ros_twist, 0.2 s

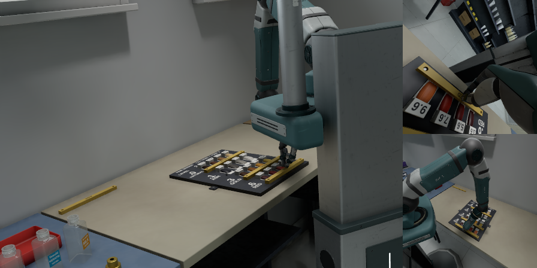R 343 -14 46, -8 29 -95, -95 -32 -2, 0, tips 15 39 125, 17 52 125, 6 44 74. Base. Camera -978 708 582, 92 -31 -26, -34 -93 -11

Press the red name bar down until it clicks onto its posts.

twist: {linear: {x: 0.000, y: -0.001, z: -0.007}, angular: {x: 0.00, y: 0.00, z: 0.00}}
gripper: {position: 0.000}
thumb: {thumb_x: 0.000, thumb_y: 0.006, thumb_z: -0.003}
index: {index_x: -0.001, index_y: -0.013, index_z: -0.003}
middle: {middle_x: 0.000, middle_y: 0.000, middle_z: -0.006}
cmd_vel: {linear: {x: 0.000, y: 0.000}, angular: {z: 0.00}}
